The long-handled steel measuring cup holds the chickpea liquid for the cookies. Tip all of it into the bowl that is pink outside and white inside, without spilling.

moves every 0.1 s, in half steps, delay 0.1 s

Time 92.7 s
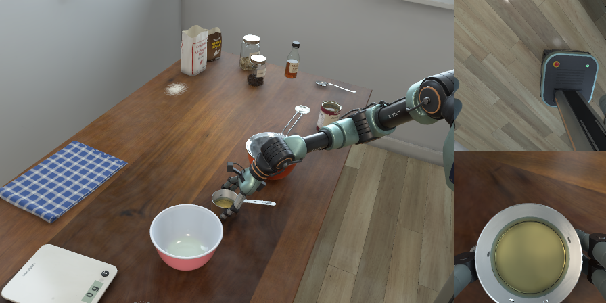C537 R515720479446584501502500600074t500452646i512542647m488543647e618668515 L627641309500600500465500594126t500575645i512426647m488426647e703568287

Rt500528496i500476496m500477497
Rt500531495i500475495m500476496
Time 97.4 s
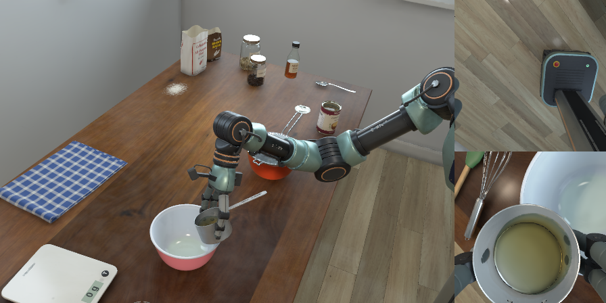C537 R505687426490589456478541588071t500452645i512540646m488541646e580668473 L627641309500600500465500594126t500575645i512426647m488426647e703569287

R490500499478518473500
R489500501478516473500
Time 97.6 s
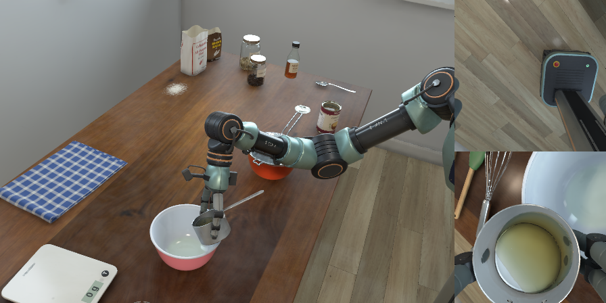C537 R504688425496586449489550586071t500452645i512540646m488541646e578666474 L627641309500600500465500594126t500575645i512426647m488426647e703569287

R489500501478516473500
R489500501476516474500
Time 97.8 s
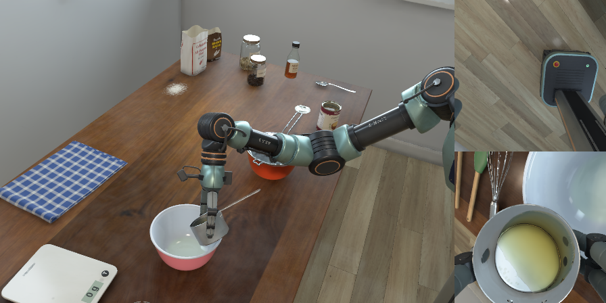C537 R503688425501582443498557582071t500452645i512540646m488541646e576663475 L627641309500600500465500594126t500575645i512426647m488426647e703569287

R489498501476518477500
R489498504476518477500
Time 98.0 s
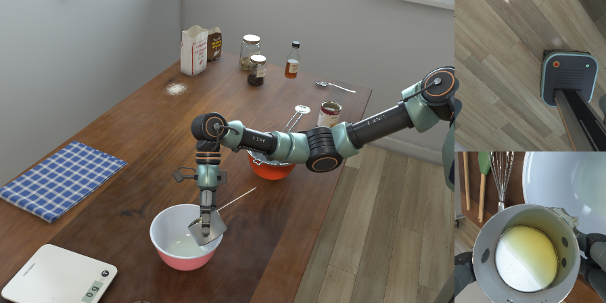C537 R502688425505576435509564576071t500452645i512540646m488541646e575662476 L627641309500600500465500594126t500575645i512426647m488426647e703569287

R489498504476516477500
R490498506474516478500
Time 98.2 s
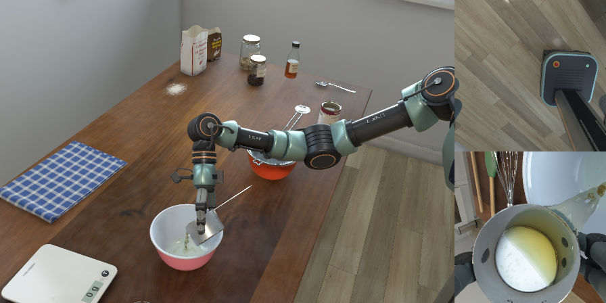C537 R500688425507570429520569570071t500452645i512540646m488541646e574660477 L627641309500600500465500594126t500575645i512426647m488426647e703569287

R490496506472516479500
R490494508472516479500
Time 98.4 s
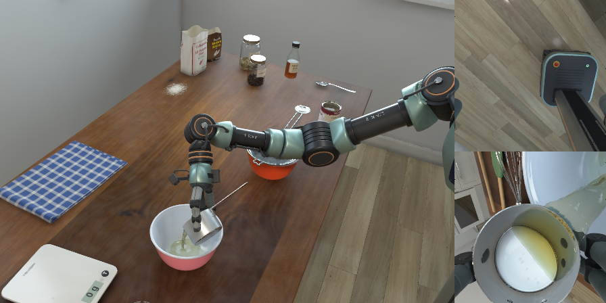C537 R499688425508562422530574561071t500452645i512540646m488541646e573659478 L627641309500600500465500594126t500575645i512426647m488426647e703569287

R490492508472518479500
R490492508470518480500
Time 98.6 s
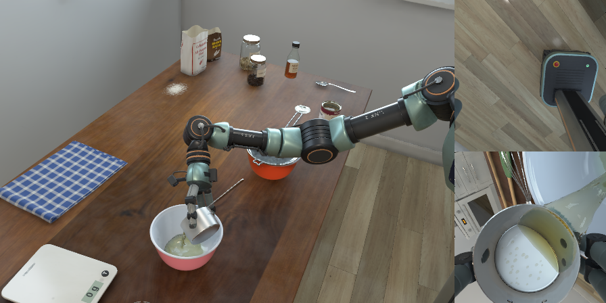C537 R498687426508553415539577551071t500452645i512540646m488541646e573658479 L627641309500600500465500594126t500575645i512426647m488426647e703569287

R491492509471516482500
R493492508472516483500
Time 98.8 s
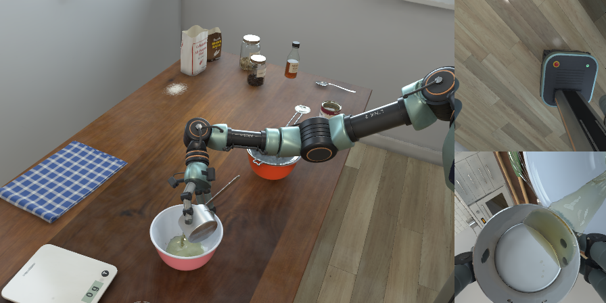C537 R496686426506542410548578540071t500452645i512540646m488541646e573658480 L627641309500600500465500594126t500575645i512426647m488426647e703569287

R493492508473514485500
R497492506477512488500
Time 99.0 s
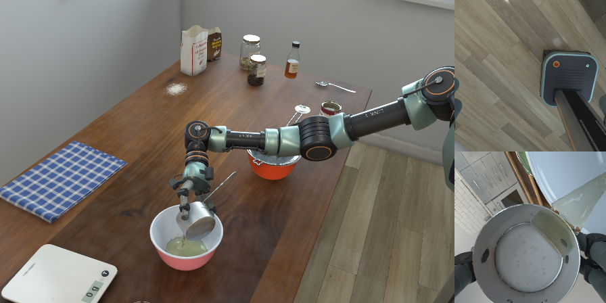C537 R495686427503533406555579529071t500452645i512540646m488541646e573658480 L627641309500600500465500594126t500575645i512426647m488426647e703569287

R497490504482510492500
R500494504487508493500
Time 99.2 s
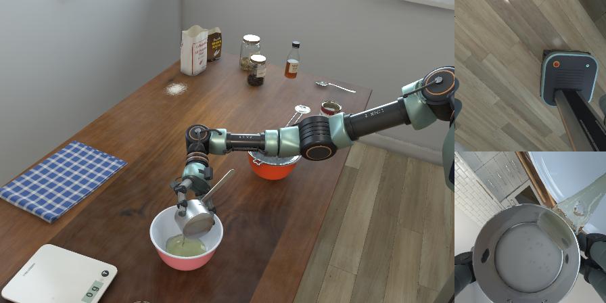C537 R495685428500525403559578520071t500452645i512540646m488541646e574658481 L627641309500600500465500594126t500575645i512426647m488426647e703569287

R500494504488506495500
R500494504489504497500
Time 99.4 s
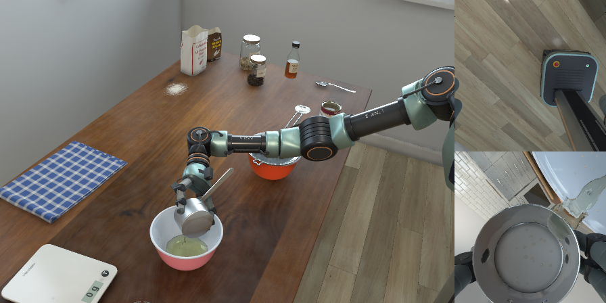C537 R494684428498521402561578515071t500452645i512540646m488541646e574659481 L627641309500600500465500594126t500575645i512426647m488426647e703569287

R499494503491504496500
R501494502492504498500
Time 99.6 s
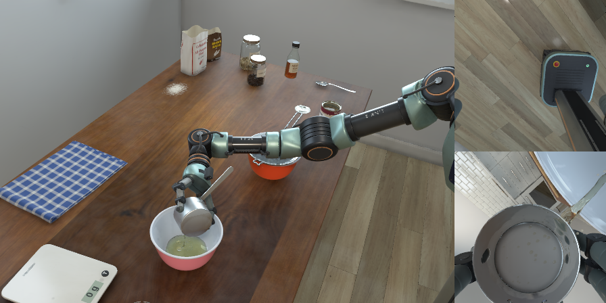C537 R494684429497517401562577511071t500452645i512540646m488541646e574659481 L627641309500600500465500594126t500575645i512426647m488426647e703569287

R501494502492504498500
R502494503492504498500
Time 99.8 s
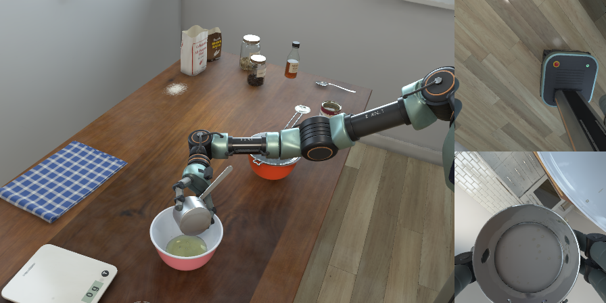C537 R494684429496514401563577508071t500452645i512540646m488541646e574659481 L627641309500600500465500594126t500575645i512426647m488426647e703569287

R502494503494504497500
R502496503493504495500
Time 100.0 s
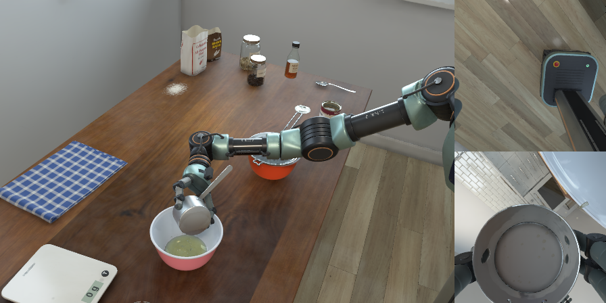C537 R493683429494511401564576505071t500452645i512540646m488541646e575660482 L627641309500600500465500594126t500575645i512426647m488426647e703569287

R499494503491504496500
R501494502492504498500
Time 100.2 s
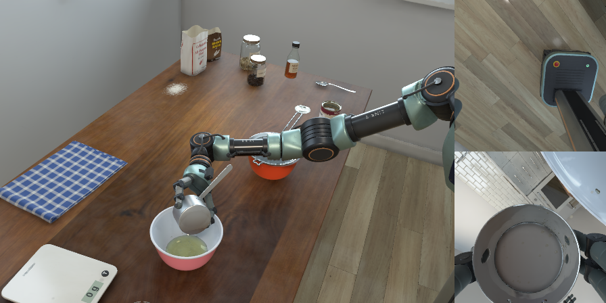C537 R493683429493509401566575502071t500452645i512540646m488541646e575660482 L627641309500600500465500594126t500575645i512426647m488426647e703569287

R501494502495504498500
R502496503495502498500
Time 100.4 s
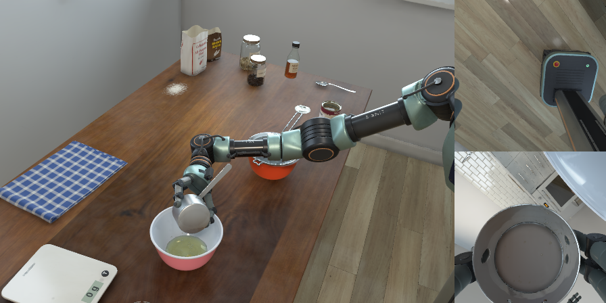C537 R493682429492506401566575499071t500452645i512540646m488541646e576660482 L627641309500600500465500594126t500575645i512426647m488426647e703569287

R504498503497502499500
hold
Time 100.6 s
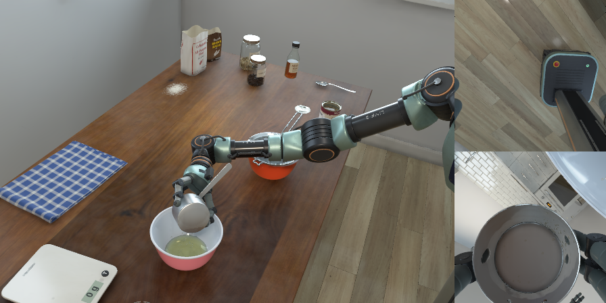C537 R493682430491504400567574497071t500452645i512540646m488541646e576661482 L627641309500600500465500594126t500575645i512426647m488426647e703569287

hold
hold
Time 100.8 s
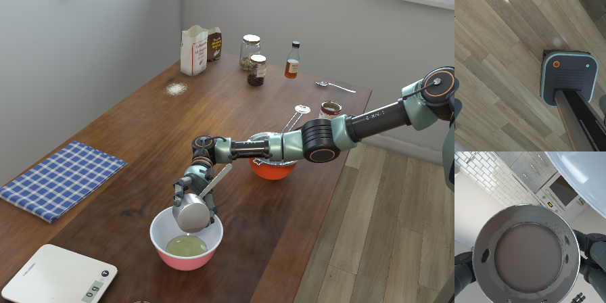C537 R493683430490505401567574497071t500452645i512540646m488541646e576661482 L627641309500600500465500594126t500575645i512426647m488426647e703569287

R502496499504498503500
R503498496512498505500
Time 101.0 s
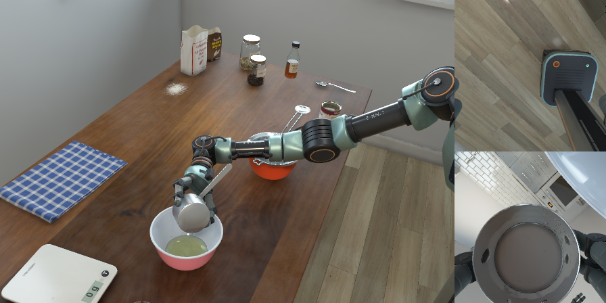C537 R493683430491505401567574497071t500452645i512540646m488541646e576661482 L627641309500600500465500594126t500575645i512426647m488426647e703569287

R505502493521498509500
R509508491529498511500
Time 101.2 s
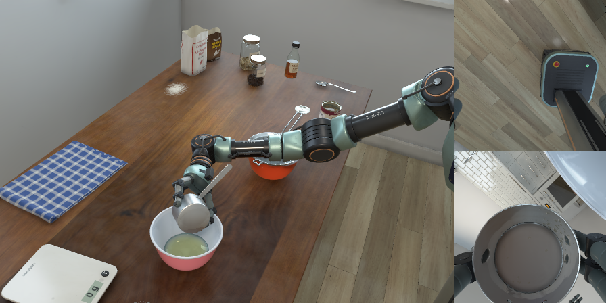C537 R493683429491510401565576502071t500452645i512540646m488541646e577662483 L627641309500600500465500594126t500575645i512426647m488426647e703569287

R508508489532498512500
R508508489535498513500
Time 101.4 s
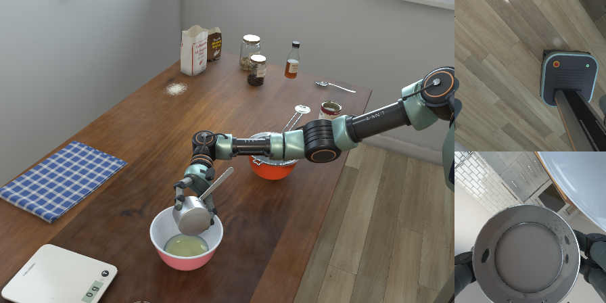C537 R494684428491521403562578511071t500452645i512540646m488541646e578663484 L627641309500600500465500594126t500575645i512426647m488426647e703569287

R509506488536498515500
R509504488536496515500
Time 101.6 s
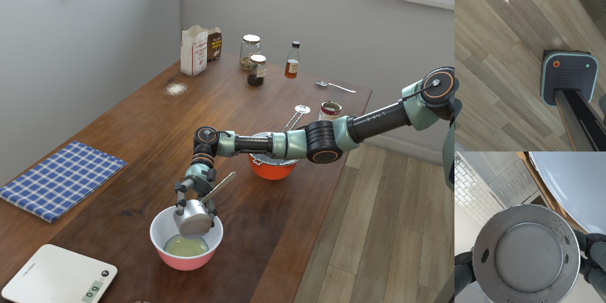C537 R494686427491533406558579522071t500452645i512540646m488541646e580664485 L627641309500600500465500594126t500575645i512426647m488426647e703569287

R508502486536496515500
R508502486536496515500
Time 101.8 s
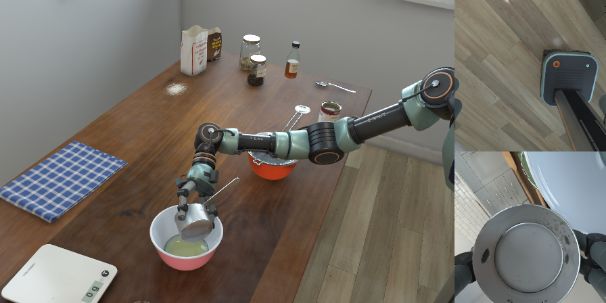C537 R495687425490545411553578533071t500452645i512540646m488541646e580665484 L627641309500600500465500594126t500575645i512426647m488426647e703568287

R509502488536498515500
R508500489534498516500
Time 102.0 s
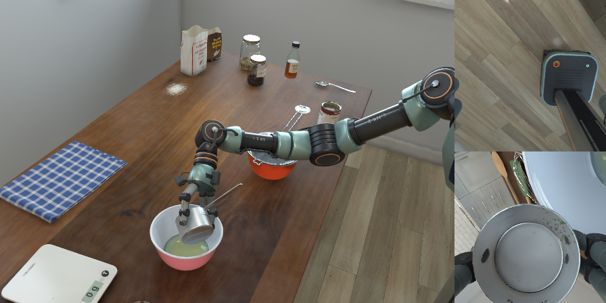C537 R496688424488555417548576544071t500452645i512540646m488541646e581666483 L627641309500600500465500594126t500575645i512426647m488426647e703568287

R510498490534496516500
R510496492534496516500
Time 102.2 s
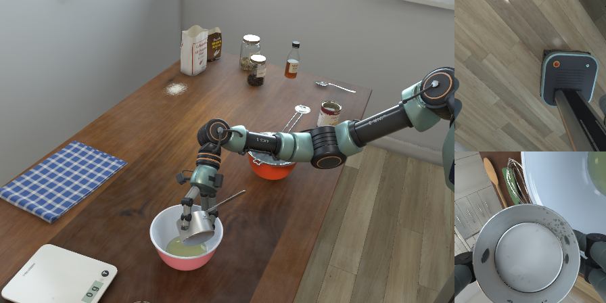C537 R496688423486564425544572553071t500452645i512540646m488541646e581667481 L627641309500600500465500594126t500575645i512426647m488426647e703568287

R512494498536496515500
R515494506537496516500
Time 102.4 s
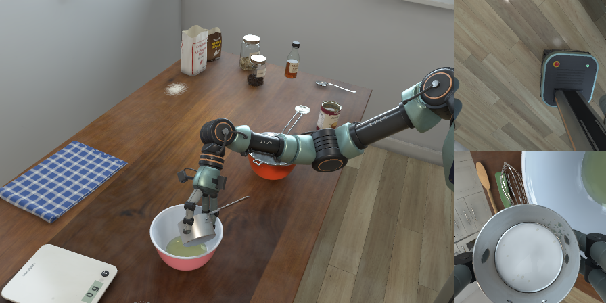C537 R497688422483572433539567563071t500452645i512540646m488541646e582668479 L627641309500600500465500594126t500575645i512426647m488426647e703568287

R520492519535494517500
R524494530534494516500
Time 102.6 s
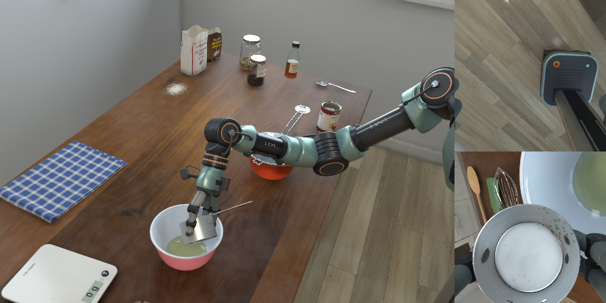C537 R498688424479580443534560572071t500452645i512540646m488541646e583669477 L627641309500600500465500594126t500575645i512426647m488426647e703568287

R524494544534494516500
R527492553532494517500
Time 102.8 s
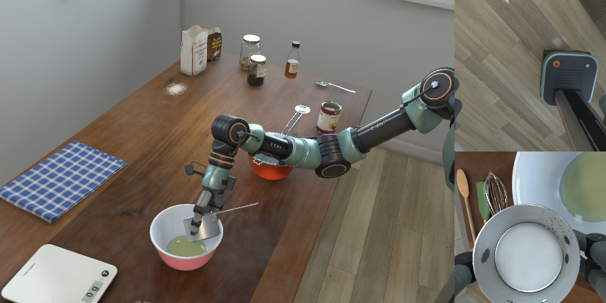C537 R501688427475585453529553580071t500452645i512540646m488541646e585671478 L627641309500600500465500594126t500575645i512426647m488426647e703569287

R530494566532494517500
R532496578533494518500
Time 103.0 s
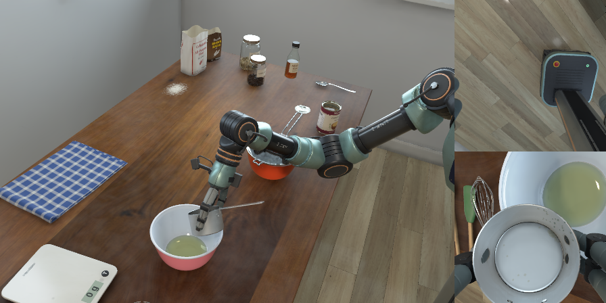C537 R503687434471588463524544586071t500452645i512540646m488541646e588672482 L627641309500600500465500594126t500575645i512426647m488426647e703569287

R531498584533492518500
R530502586533492518500
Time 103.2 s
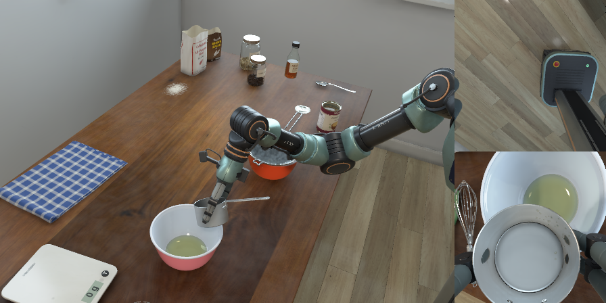C537 R507687442465590473520535592071t500452645i512540646m488541646e592672490 L627641309500600500465500594126t500575645i512426647m488426647e703569287

R527508590533492518500
R527518595533492518500
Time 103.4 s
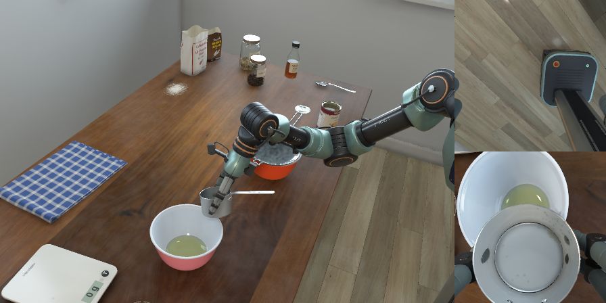C537 R509688452460590483515525596071t500452645i512540646m488541646e596670499 L627641309500600500465500594126t500575645i512426647m488426647e703569287

R528534596531492519500
R525548591529490518500
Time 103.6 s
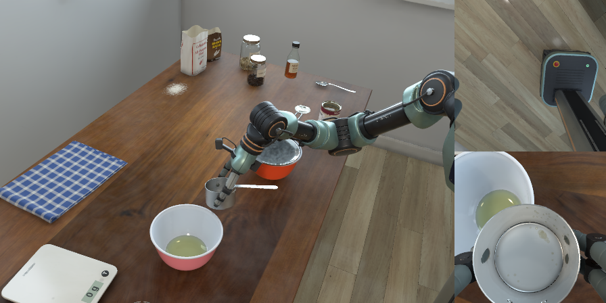C537 R512690462454588493510514599071t500452645i512540646m488541646e603666510 L627641309500600500465500594126t500575645i512426647m488426647e703569287

R522564577521490513500
R518578561515492510500
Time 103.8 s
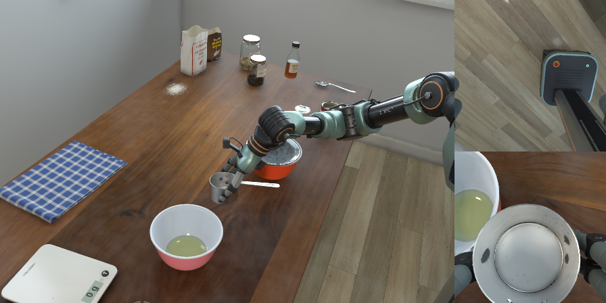C537 R514696472448586499506504600071t500452645i512540646m488541646e609661519 L627641309500600500465500594126t500575645i512426647m488426647e703569287

R512590539507494505500
R506586519501496502500
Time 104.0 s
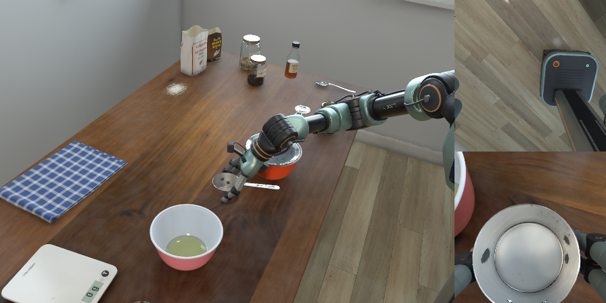C537 R515705477446584502503500600071t500452645i512540646m488541646e614661521 L627641309500600500465500594126t500575645i512426647m488426647e703568287

R503568505500498500500
R503542501
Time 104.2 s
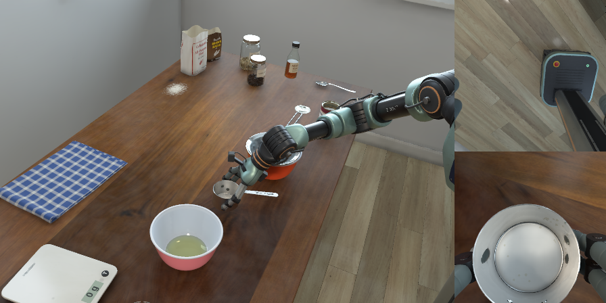C537 R516715479446584501502500600071t500452645i512540646m488541646e616665518 L627641309500600500465500594126t500575645i512426647m488426647e703568287

R503524501
R503512501
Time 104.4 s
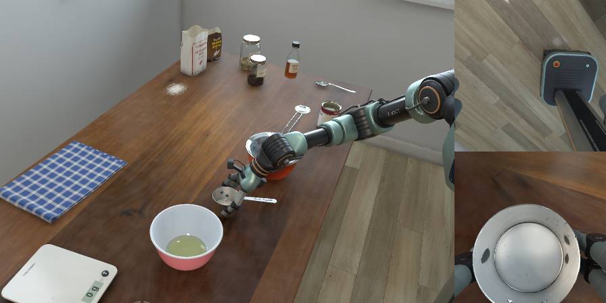C537 R516719479446584501502500600071t500452645i512540646m488541646e617667516 L627641309500600500465500594126t500575645i512426647m488426647e703568287

hold
hold
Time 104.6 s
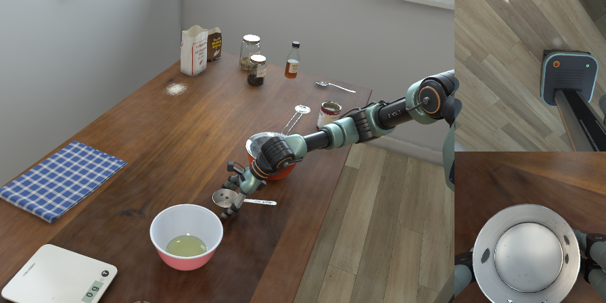C537 R516720479446584501502500600071t500452645i512540646m488541646e618668516 L627641309500600500465500594126t500575645i512426647m488426647e703568287

hold
hold
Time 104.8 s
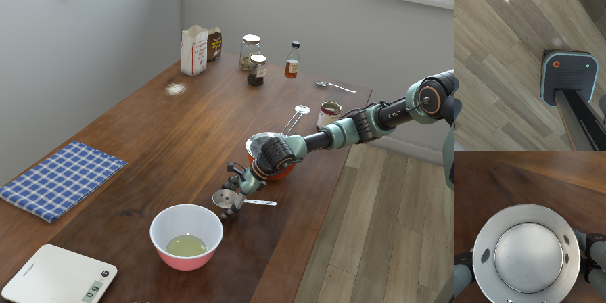C537 R516720479446584501502500600071t500452645i512540646m488541646e618668516 L627641309500600500465500594126t500575645i512426647m488426647e703568287

Rt500519498i500484498m500484498
R500494500t500507500i500494500m500494500
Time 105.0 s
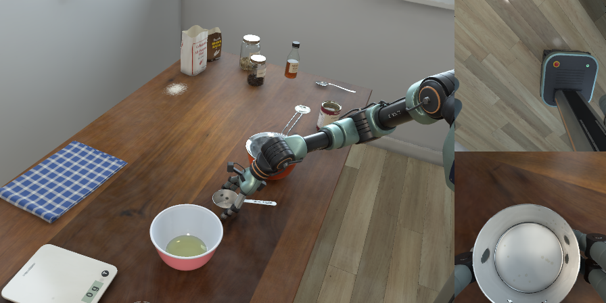C537 R516720479446584501502500600071t500452645i512540646m488541646e618668516 L627641309500600500465500594126t500575645i512426647m488426647e703568287

R500492500t500499500i500501500m500501500
R503488501t500498500i500502500m500502500
